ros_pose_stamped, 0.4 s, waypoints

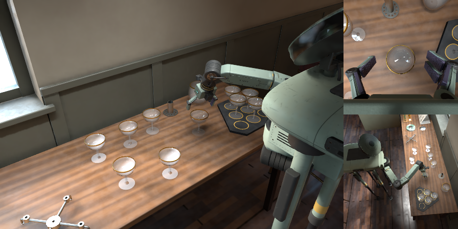R 755 -120 161, 40 -9 -91, -21 -98 0, 114. Base. Camera -138 703 900, 68 -50 -55, -60 -80 -1
pose: {position: {x: 0.7553, y: -0.1203, z: 0.1611}, orientation: {x: 0.973, y: -0.101, z: 0.207, w: 0.023}}
gripper: {position: 0.1142}
base: {forward: 0.0000, left: 0.0000, turn_left: 0.000}

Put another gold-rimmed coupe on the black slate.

pose: {position: {x: 0.7542, y: -0.1200, z: 0.1098}, orientation: {x: 0.973, y: -0.101, z: 0.207, w: 0.023}}
base: {forward: 0.0001, left: 0.0000, turn_left: 0.000}
